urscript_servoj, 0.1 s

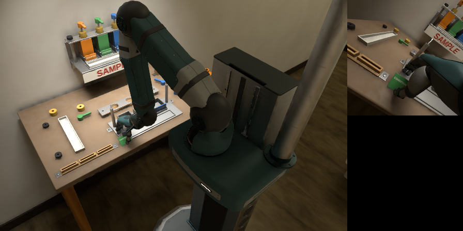R joints 80 53 137 -53 14, 153 -393 861, 16 -9 -98, -2 -100 8, 53, tips 15 13 125, 22 81 125, 4 81 125. Torso joints 750. Base. Camera 480 366 1720, -46 -58 -67, -79 61 2
servoj([1.3941, 0.9206, 2.3996, -0.9244, 0.2427])
rq_move(116)
set_thumb([0.015, 0.013, 0.125])
set_index([0.022, 0.081, 0.125])
set_middle([0.004, 0.081, 0.125])
set_torso([0.750])
set_base([0.000, 0.000, 0.0000])

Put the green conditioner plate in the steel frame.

servoj([1.3920, 0.9237, 2.3970, -0.9177, 0.2461])
rq_move(121)
set_thumb([0.015, 0.016, 0.125])
set_index([0.022, 0.078, 0.125])
set_middle([0.004, 0.078, 0.125])
